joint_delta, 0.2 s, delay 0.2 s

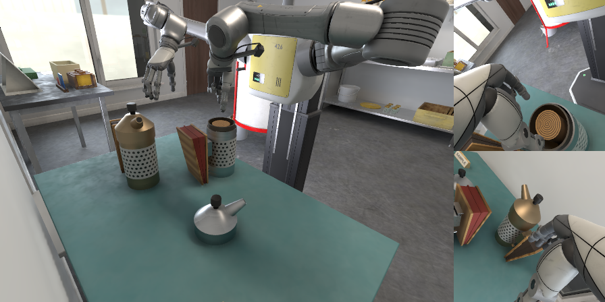R joints 89 73 -73 123 -104 62 -128, 523 -141 243, 0 0 -100, 91 42 0, 103, tips 9 -8 133, 25 111 135, 6 111 135, -11 111 131. L joints 85 64 -65 127 127 -64 -44, 449 87 246, 1 0 -100, 50 87 1, 44, tips 12 -9 134, 17 -92 135, 7 -47 80, -11 -44 71. Torso joints 685. Camera 920 630 461, -60 -65 -47, -75 66 4

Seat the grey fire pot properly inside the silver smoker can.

R500500500500500500500499t500501500i500500501m500500500r500500500 L469496486505471514489522t498515500i499485500m500500500r500500500
